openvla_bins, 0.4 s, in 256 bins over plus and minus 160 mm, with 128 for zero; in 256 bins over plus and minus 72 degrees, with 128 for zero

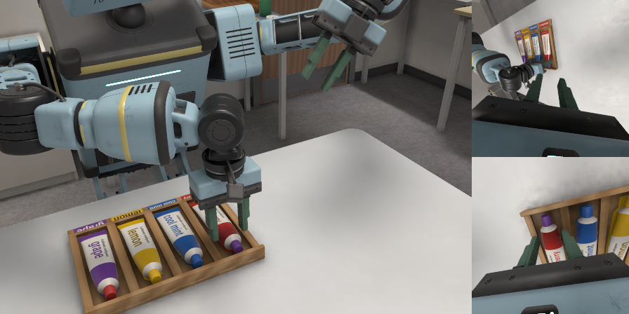R -13 124 781, 4 86 52, -90 26 -35, 46. L 140 -136 762, -49 84 22, 87 44 23, 31. Base. Camera 553, -5 -86 -51

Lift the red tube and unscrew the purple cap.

129 136 133 128 128 128 106 128 128 128 128 128 128 72 128 128 128
